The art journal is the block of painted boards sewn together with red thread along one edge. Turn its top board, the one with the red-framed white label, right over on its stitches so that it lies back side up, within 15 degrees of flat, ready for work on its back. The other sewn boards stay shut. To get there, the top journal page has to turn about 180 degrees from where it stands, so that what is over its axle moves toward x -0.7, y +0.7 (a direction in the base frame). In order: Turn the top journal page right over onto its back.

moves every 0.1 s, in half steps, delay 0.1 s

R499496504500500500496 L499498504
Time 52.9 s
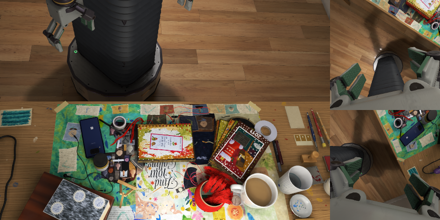C561 R447685411499600500434500425112e361671439 L543670450500600500434500425112e579627543

R484508498499500496500
R459526492498500491491e473546545
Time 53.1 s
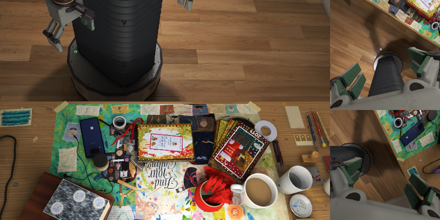C561 R447685411500600500434500425109e361671439 L543670450500600500434500425112e579627543

R439544482497500487500e463570569
R433558470496500483495
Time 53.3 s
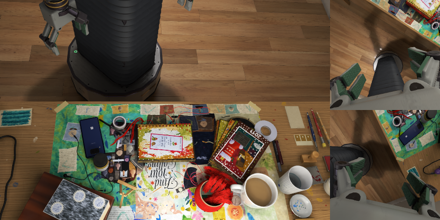C561 R442689410504600500434502425103e358675444 L543670450499600500434500425112e579627543

R448570457496500483500
R470574444495500485494e486546550 L501496502
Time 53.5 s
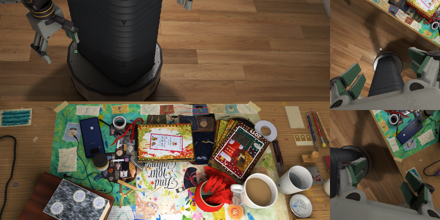C561 R435696406511599499434506425098e354683453 L543670450500600500434500425112e579627543

R503572435495500485500e505536514
R534564432493500484495
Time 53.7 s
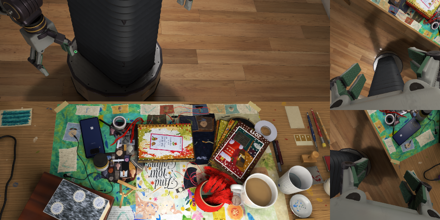C561 R433705399517599498435509425092e353688459 L543670450500600500434500425112e579627543

R555554433493500486500
R569544434495500486494
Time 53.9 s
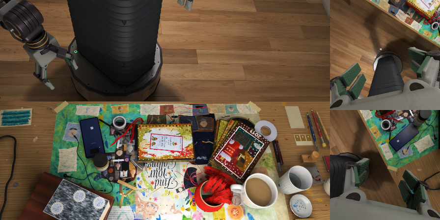C561 R438712391523597496436512424087e354691458 L543670450500600500434500425112e579627543

R578536438495500486500e524470442
R584530441495502486495e526464440
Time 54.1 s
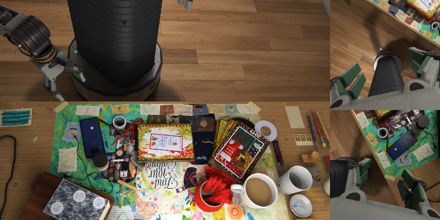C561 R445717384527596496436514424081e356689453 L543670450500600500434500425112e579627543

R589526445495502486500e531460437
R593522446495500486495e538454433
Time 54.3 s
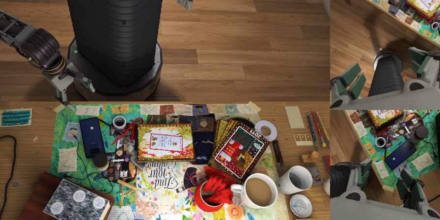C561 R454721378531595494437516424076e359685446 L543670450500600500434500425112e579627543

R592520448495500486500e545442430
R594516450494500488500
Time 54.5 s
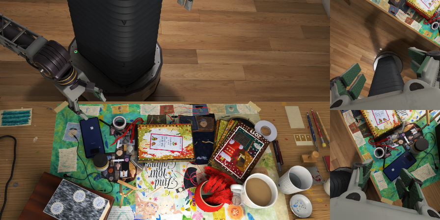C561 R464724372535593494438518424071e363681439 L543670450500600500434500425112e579627543

R570512465496500491500
R534500485
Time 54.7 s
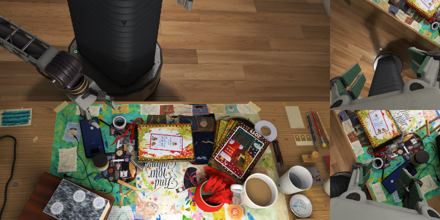C561 R473726366538592493439520424071e368674432 L543670450500600500434500425112e579627543

Re507506496
hold
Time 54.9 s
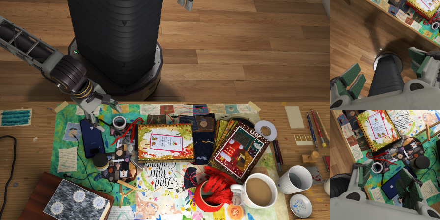C561 R475727365539592493439520424071e370671429 L543670450500600500434500425112e579627543

Re507512496
L501500502
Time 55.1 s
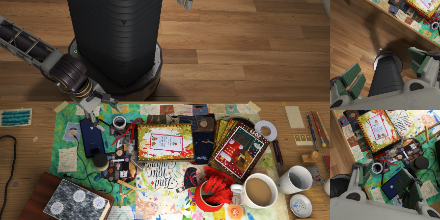C561 R475726365540591492439520424071e370673430 L543669450500600500434500425112e579627544

Re505510497
R500496502
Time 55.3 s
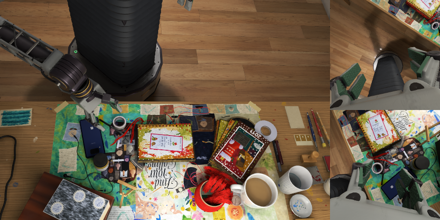C561 R475726365540591492439520424071e371675430 L543670450500600500434500425112e579627544

Re504514499
hold
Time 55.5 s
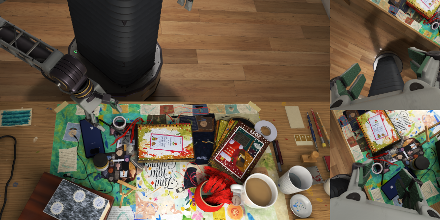C561 R475726365540591492439520424071e371676430 L543670450500600500434500425112e579627543

Re507514497
Re506520499
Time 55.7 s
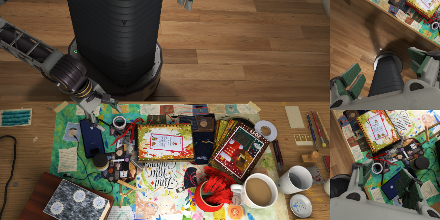C561 R475726365540591492439520424071e371678430 L543670450500600500434500425112e579627543

Re509520498
Re509518498
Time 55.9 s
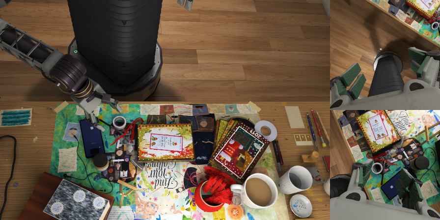C561 R475726365540591492439520424071e371681430 L543670450500600500434500425112e579627543

Re508524500
Re510526500
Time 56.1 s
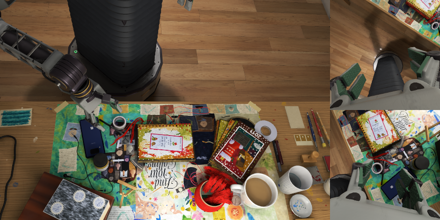C561 R475726365540591492439520424071e372684431 L543670450500600500434500425112e579627543

R499498504e510528502
Re512528501
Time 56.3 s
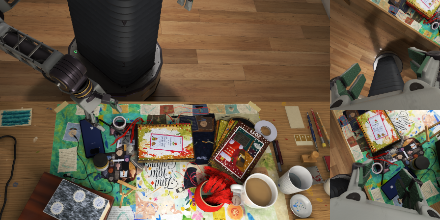C561 R475726365540591492439520424071e373687431 L543670450500600500434500425112e579627543

Re514532501
Re516532502
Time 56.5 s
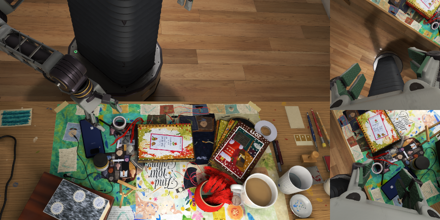C561 R475726365540591492439520424071e374691432 L543670450500600500434500425112e579627543

R499496504e518536504
Re518536504
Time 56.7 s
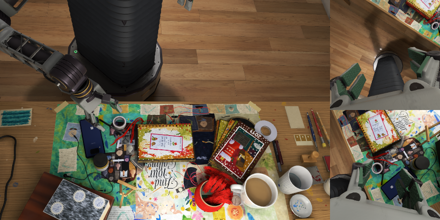C561 R475726365540591492439520424071e375694432 L543670450500600500434500425112e579627543

Re520534503
R499498504e522534503
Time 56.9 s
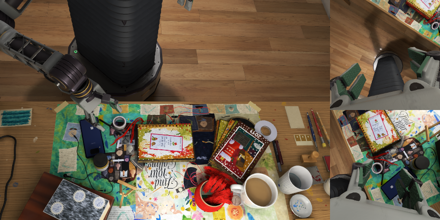C561 R475726365540591492439520424071e377699433 L543670450500600500434500425112e579627543

Re523536505
Re526536504
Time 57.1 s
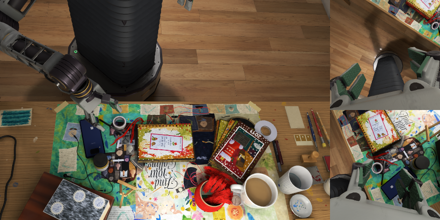C561 R475726365540591492439520423071e379703434 L543670450500600500434500425112e579627543

Re528534504
Re530534505
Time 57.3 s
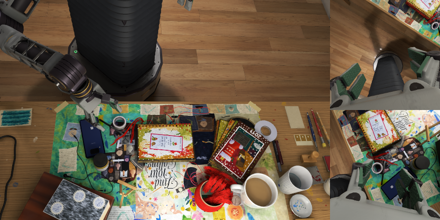C561 R475726365540591492439520423071e382707435 L543670450500600500434500425112e579627543

R500496502e530532505
R509500498500502500495e533528499
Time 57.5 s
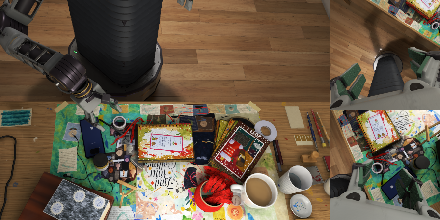C561 R475726365540591492439520423071e384711435 L543670450500600500434500425112e579627543

R541506481499502498500e536502478
R574512464499500494500e546486460
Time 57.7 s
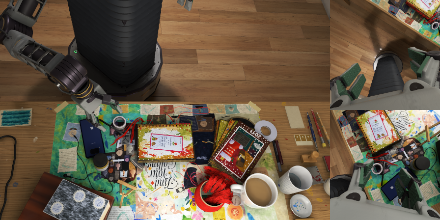C561 R477727364541591491438520424065e388714436 L543670450500600500434500425112e579627543

R586512456497500493500e561490457
R588512459497500493500
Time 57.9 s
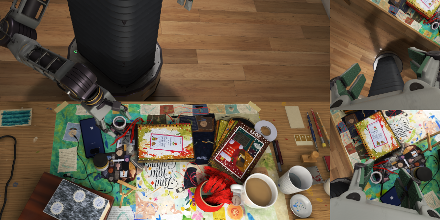C561 R486729360542590492439522424066e392712432 L543670450500600500434500425112e579627543

R590510459497500493500
R590510459497500493500
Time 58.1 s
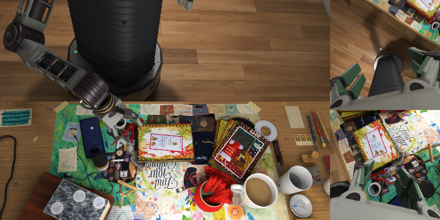C561 R496731355544589492440523424066e400712428 L543670450500600500434500425112e579627543

R592510458497500493500
R596512459497500495500
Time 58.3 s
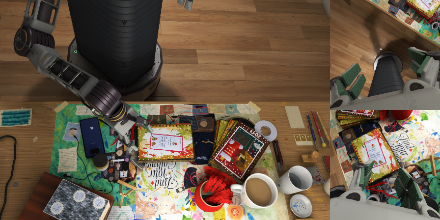C561 R505732350546588491440524423066e409712424 L543670450500600500434500425112e579627543

R598510459497502495500
R598510459
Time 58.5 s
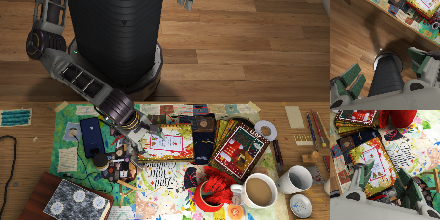C561 R516734345547588491441524423066e419711422 L543670450500600500434500425112e579627543

R589508463
R577506469
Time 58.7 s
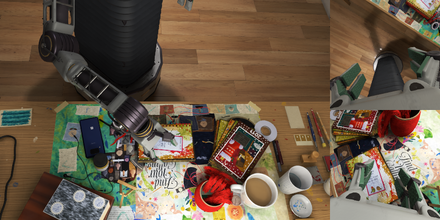C561 R526735340548587491441525423066e430709420 L543670450500600500434500425112e579627543

R554502480
R531498489
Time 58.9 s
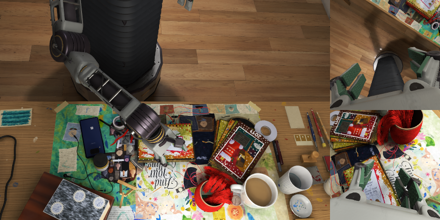C561 R534736337548587491441525423066e440706418 L543670450500600500434500425112e579627543

R514498495
hold
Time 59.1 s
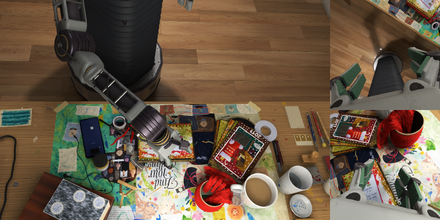C561 R537736335548587490440524423066e444704418 L543670450500600500434500425112e579627543

hold
hold
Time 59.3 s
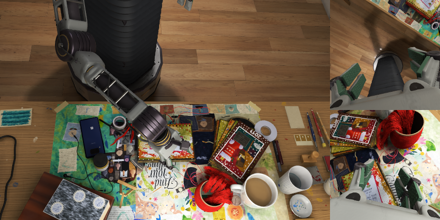C561 R537736335548587490440524423066e445704418 L543670450500600500434500425112e579627543

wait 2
R499494506
R499492506
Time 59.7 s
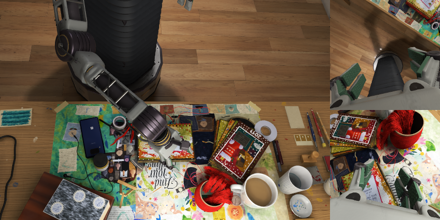C561 R537736335548587490440524423066e445704418 L543670450500600500434500425112e579627543

hold
hold
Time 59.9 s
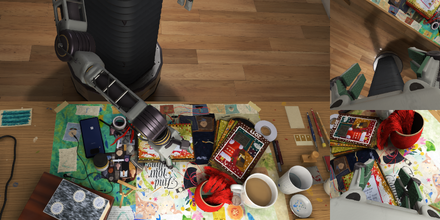C561 R537736336548587490440524424066e445704418 L543670450500600500434500425112e579627543

hold
R500522510499498498500
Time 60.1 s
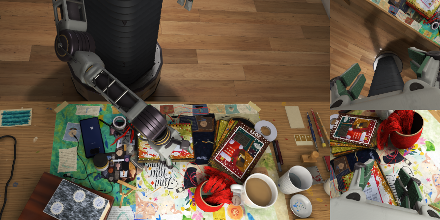C561 R537736336548587490440524424066e445704418 L543670450500600500434500425112e579627543

R500544516499496498500
R500544516
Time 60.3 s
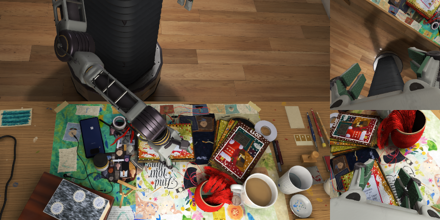C561 R537739337549587490441524423066e444705418 L543670450500600500434500425112e579627543

R501526515
R498512516
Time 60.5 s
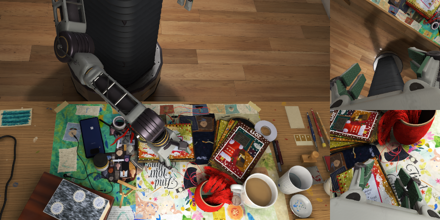C561 R537744338549586490442525422066e443707420 L543670450500600500434500425112e579627543

R496502516
R497492514
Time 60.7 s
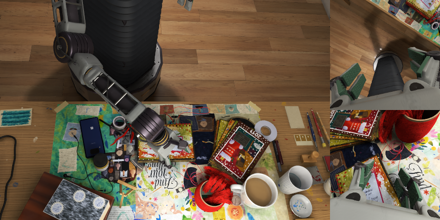C561 R537745339549586490442524422066e442709420 L543670450500600500434500425112e579627543

R499486512
R499480514
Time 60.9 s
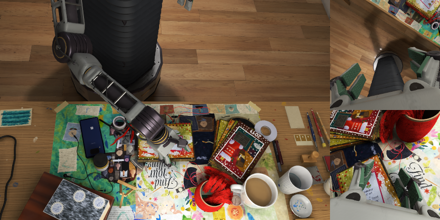C561 R537745340549586490442524422066e441710421 L543670450500600500434500425112e579627543

R499470514
R499460514
